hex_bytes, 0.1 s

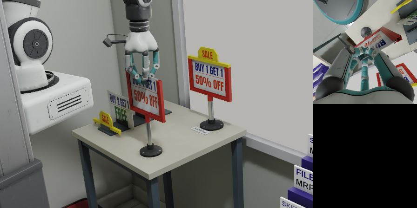R -84 454 1413, -5 100 -3, 80 5 60, 8, tips 0 -12 146, 9 -3 149, 6 10 147, -7 11 147, -9 -3 148. Base. Camera 707, -3 36 93, 100 9 0

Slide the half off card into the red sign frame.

8007FC800800800800EAC80079F80C8737DA80C83984E8137D384180D78D7DA80D800800800
